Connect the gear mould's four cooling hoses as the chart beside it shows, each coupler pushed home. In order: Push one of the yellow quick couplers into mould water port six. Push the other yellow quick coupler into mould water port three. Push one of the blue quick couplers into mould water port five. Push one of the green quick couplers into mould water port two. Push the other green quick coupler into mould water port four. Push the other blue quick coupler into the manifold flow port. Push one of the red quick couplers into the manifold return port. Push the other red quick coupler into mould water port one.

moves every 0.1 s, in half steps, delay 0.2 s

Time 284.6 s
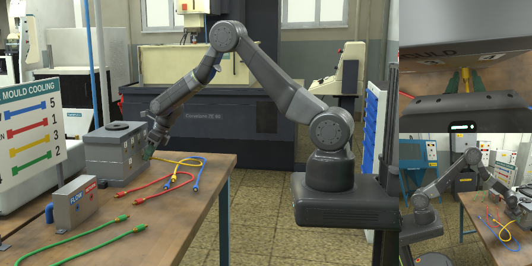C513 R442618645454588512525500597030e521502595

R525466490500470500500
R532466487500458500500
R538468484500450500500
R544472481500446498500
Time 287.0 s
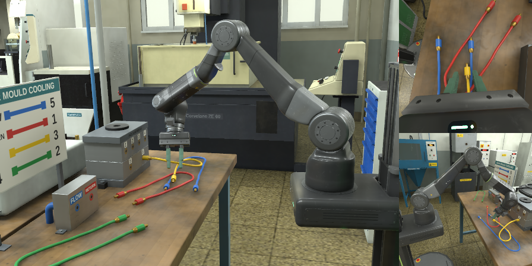C513 R472620616499590455400500502033e523502598

hold
hold
R497510496506502501496
R495520495512504500500
R495526493514504500500
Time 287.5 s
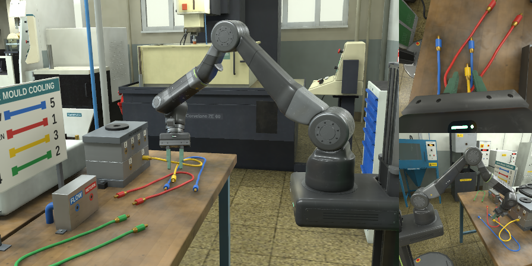C513 R472620616499590455400500502033e523502598

R497526492514504500500
R505524491510502500500
R511518492506502499500
R517512495
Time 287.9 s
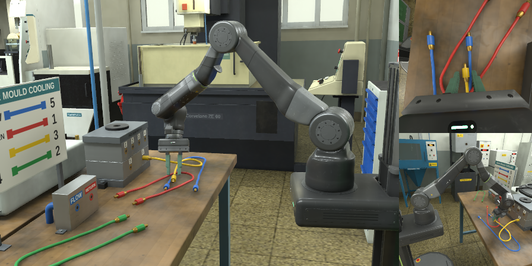C513 R471626615498593464400500505029e521502595

R522508497
R516508498
R508512499500500500471
hold
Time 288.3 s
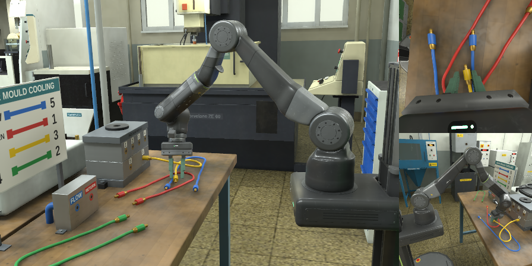C513 R474629614498594466400500506029e521502595

hold
hold
hold
hold
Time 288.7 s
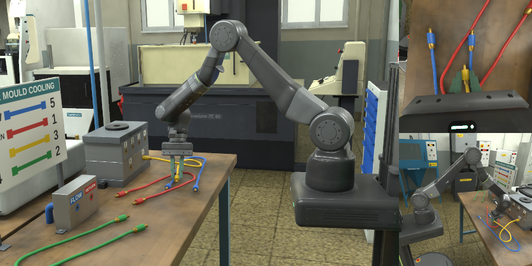C513 R473629614496594466400498506017e521502595

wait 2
R510508497
R510494497499502496500
R510478499499506496500
R504462501500518498500
R500452502498532500500
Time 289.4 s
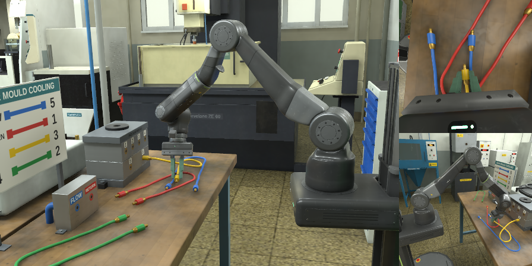C513 R474628614497594466400499506017e522502595

R499446504496544501500
R497442507496550501500
R495442509498554500500
R493444509498554502500
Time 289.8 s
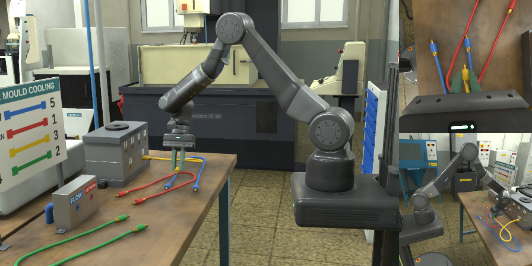C513 R474619615490593466404500527017e528495594

R492448511496554503500
R488450514496554503500
R485456519498554502500
R480460525500554502500
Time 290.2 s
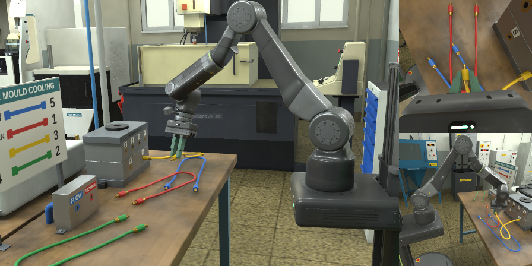C513 R472608617476592470422500563017e536487591

R474468530498556502500
R471474533499556504500
R469484535501554504500
R467490537501552504500
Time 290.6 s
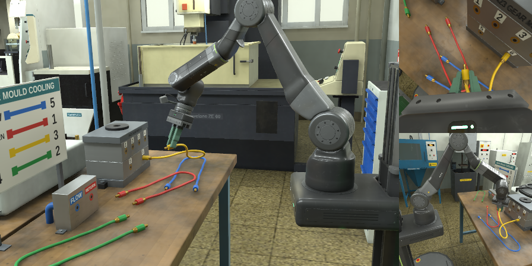C513 R467600622465591480453501588017e541483588

R467500533500548502500
R468506527500546502500
R466508519500540502500
R468506515503536504500
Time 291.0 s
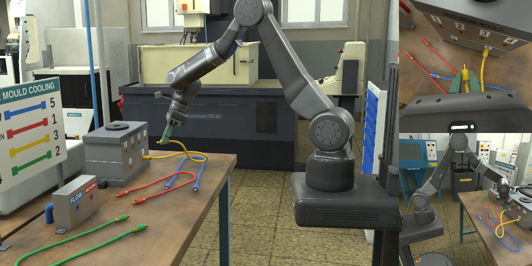C513 R460598630457590495489501599017e540484588

R472506512502530502500
R475506510500526502500
R475504508500516502500
R477504506502508500500
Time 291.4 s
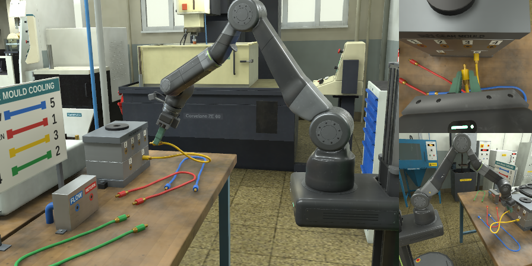C513 R453600634456590507516500599017e535487587

R483504505
R488502504500502500500
hold
hold
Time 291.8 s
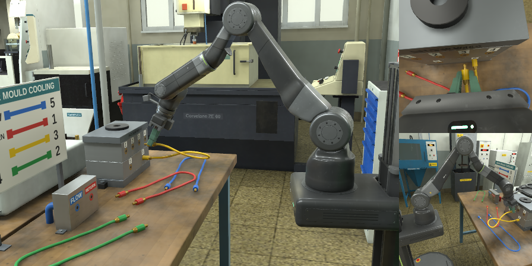C513 R447601636457589511524500597017e531489587

hold
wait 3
R498494500
R494492501
R494494501
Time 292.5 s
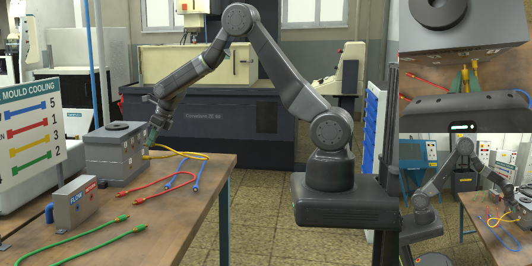C513 R447602636456589511525500597017e530490587

R494494501
R494492501
R494492501500500502500
R494496501
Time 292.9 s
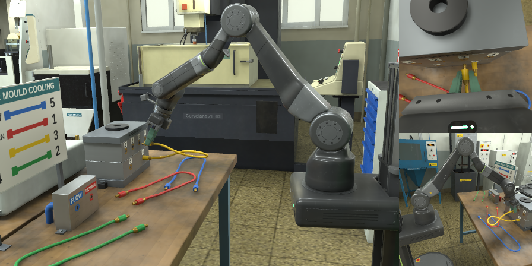C513 R445601637456589511525500597017e530490587

R494498501
R492498501
R492498501
R492498501
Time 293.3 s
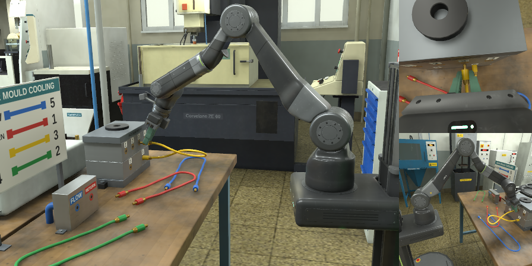C513 R443600637456589511525500597017e529491587

R492496501
R490498501
R488498502
R486498502
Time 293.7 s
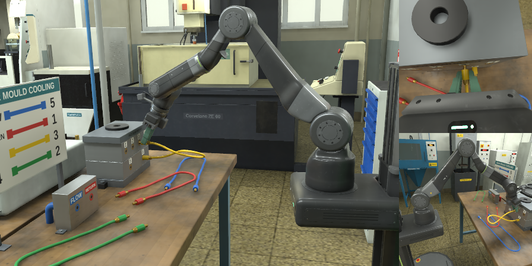C513 R441600638456589511525500597017e528492588

R486498502
R482498503
R480498503
R479498505
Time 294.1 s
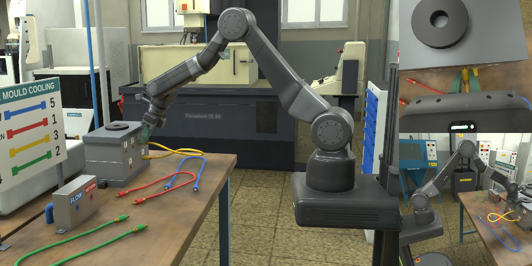C513 R440600638457590511525500597017e527493588

R482498503
R486498502503500504500
R490498501
R494496501
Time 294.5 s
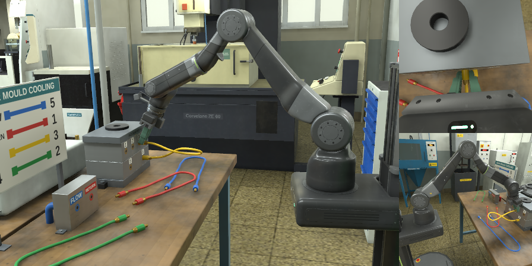C513 R439600638458590510525501597017e526494588

R500496498
R504496497
R508496497
hold
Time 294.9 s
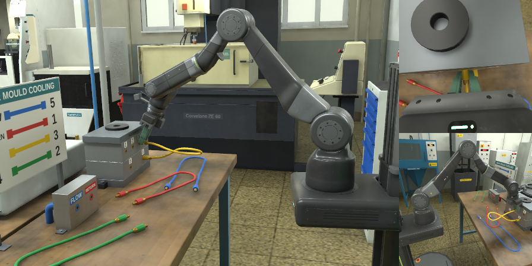C513 R439600638457590511525500597017e527494588

hold
hold
hold
hold
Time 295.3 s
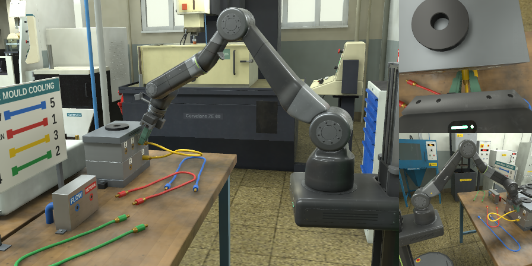C513 R439600638456589511525500597017e527493588

hold
R504496497500500500500
hold
hold
hold
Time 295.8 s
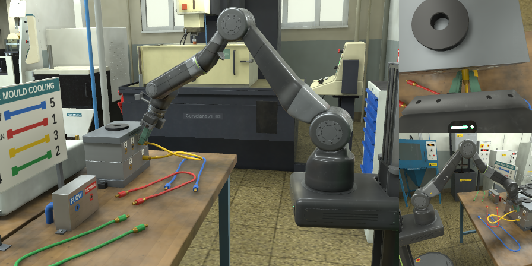C513 R439600638455589511525500597017e527493588

R502498498
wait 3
R502498498500500500514
hold
hold
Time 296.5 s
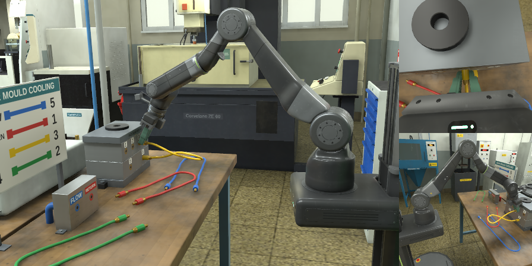C513 R439600638455589511525500597017e527493588

hold
R504496499
R516482496500496500500
R527468490500492500500
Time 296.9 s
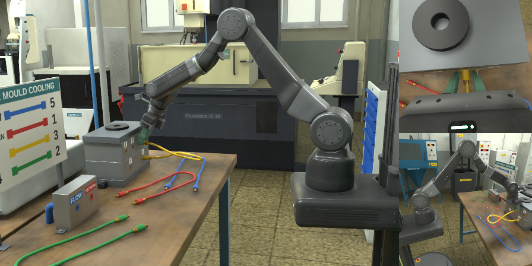C513 R439600638455589511525500597031e527493588

R540456484500478500500
R549456478500464498500
R558462469500454498500
R564474454500448500500
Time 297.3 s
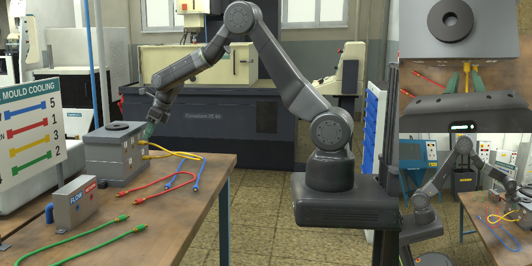C513 R447592635455589505510500600031e535487587

R560488442500444500500
R551502434500442498503
R540512429500442498500
R533518426500442498500
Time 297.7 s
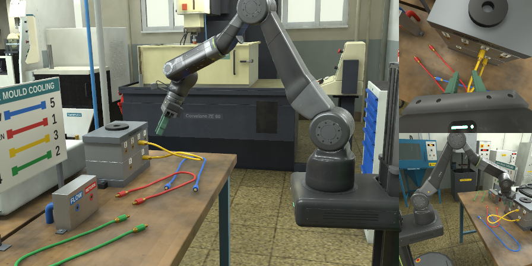C513 R458589626456589489475499597031e542481586

R527526427500442498500
R524534430500442498500
R519546438500444500500
R517556449500446500503
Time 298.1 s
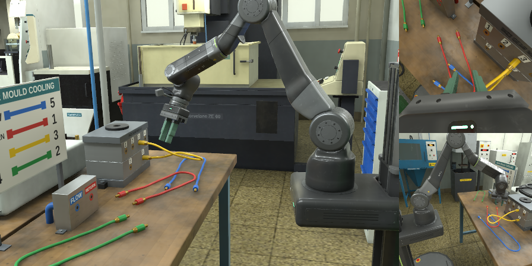C513 R464594611465589472437500578034e543481584

R512562460500450500500
R508560471500456500500
R505556479500462500500
R504550485500468500500
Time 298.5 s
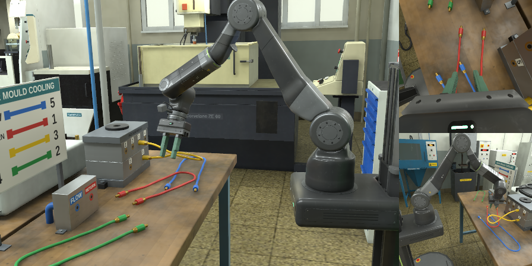C513 R467606601478590461412500548037e535486585

R502544490500478500500
R501538492500488500500
R501526494
R501516496
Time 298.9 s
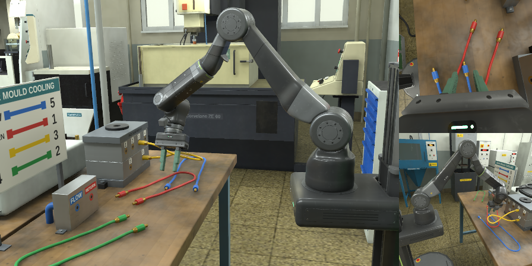C513 R467617598487590457404500529037e527493587

hold
hold
hold
R502512498
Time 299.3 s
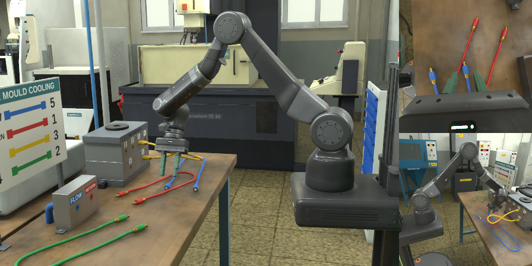C513 R467620597487590457404500528037e524496588

R502524498
R499530494
R499526492
R493520493502502500500
R488514498
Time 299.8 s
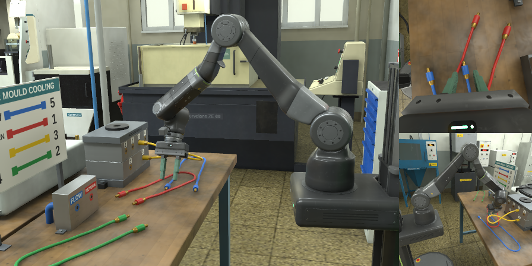C513 R467624597487590457404500529037e522498588

R482510501
R481506505
R488508504
R496510501
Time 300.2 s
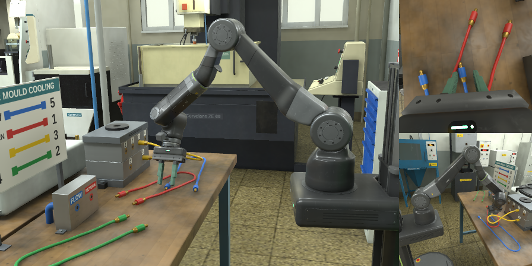C513 R463628597487590458404500529037e518502588

hold
R502502498
R502500498500500500463
hold
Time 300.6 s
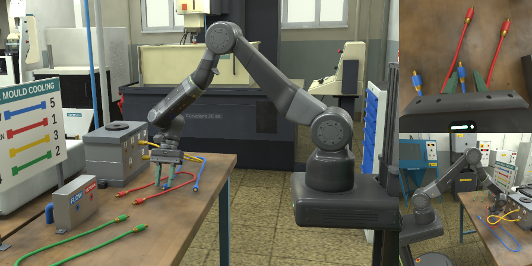C513 R462630597487590458404500529037e517503589

hold
hold
hold
hold
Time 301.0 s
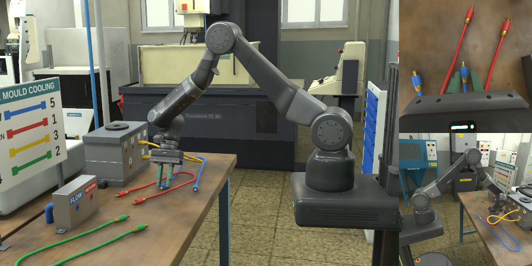C513 R462630597487590458404500529017e517503589

R502496500
R502480502500502500500
R502464502500506500500
R502452502500516500500
R503450504500528500500
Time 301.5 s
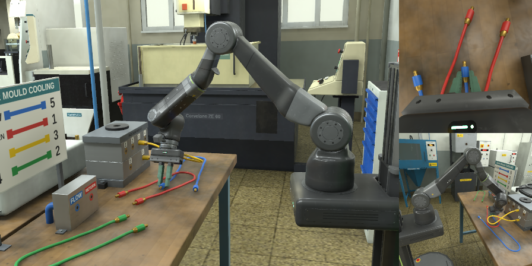C513 R462629597487590458405500530016e518502589

R501448504500536500500
R499448504500538500500
R497448507500538500500
R499450506500538500500
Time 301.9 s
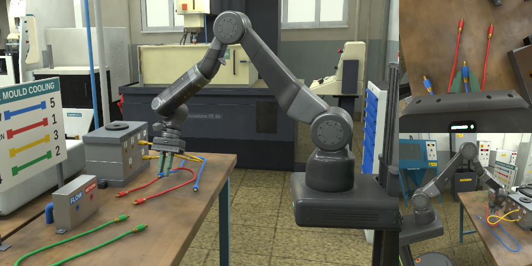C513 R462619598480590461412500547016e525495586

R497452507500538500500
R495454509500538500500
R494456511500538500500
R490460514500538500500
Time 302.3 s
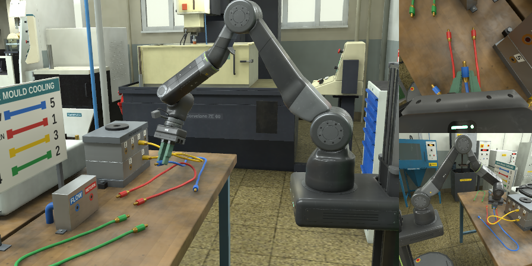C513 R461608600470590468428500570016e533487583

R485466520502540502500
R480474525502540502500
R478492528500538500500
R478512528500538500500
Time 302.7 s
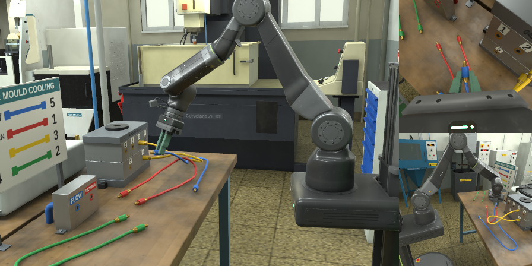C513 R459600603461590478451500587017e538482580

R479528523500538500500
R482532517500540500500
R480536513502540500500
R475536512502538502500
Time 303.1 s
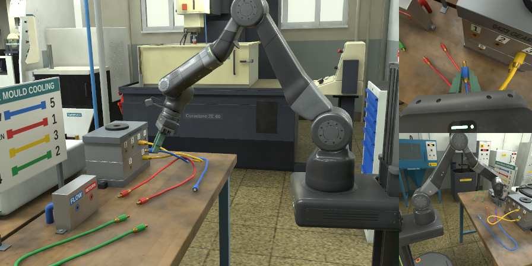C513 R454602609457590490478500597017e536484579

R475536512500536502500
R477532510500534500500
R479528507500528500500
R481524505500524500500
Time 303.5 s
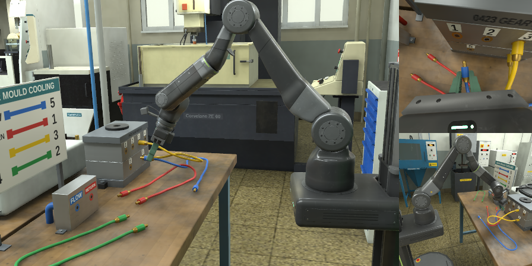C513 R448610612456590502506500600017e529489578

R481522505500516502500
R483522505500510500500
R486516504
R492510503
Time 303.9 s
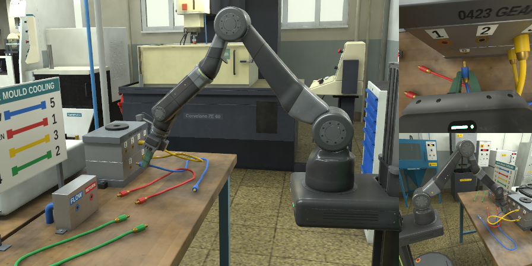C513 R444616613457590510523500597017e523494577

hold
hold
hold
hold
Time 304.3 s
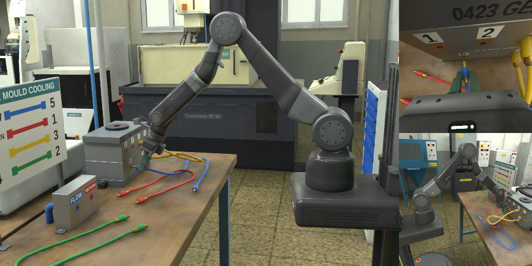C513 R441619614457590511524500597017e520497578

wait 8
R500498500500502498500
R498498500499502490500
R496498501496500484500
R496498501495500481500
R496496501495502483500
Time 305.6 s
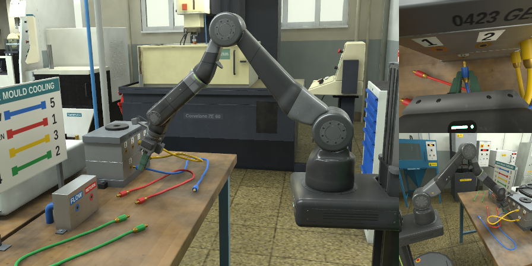C513 R441619614461592510525500597017e520497578

R496496499
R496498501
R496498501500500500500
R494498501
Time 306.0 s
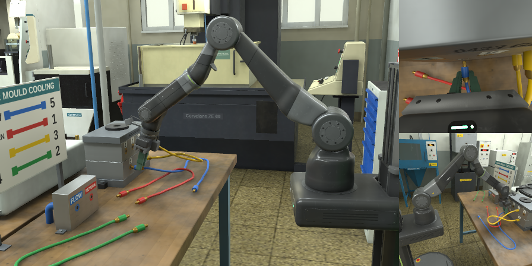C513 R439618615470595508525500597017e518499578

R492498501
R492498501
R490500501
R490498501
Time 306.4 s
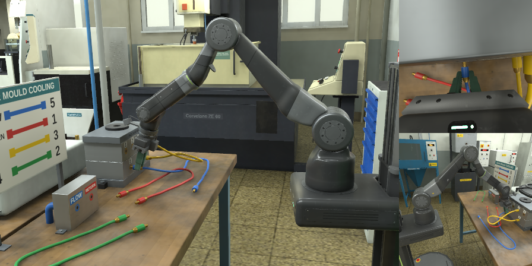C513 R438618615471595508525500597016e517500578

hold
hold
hold
hold
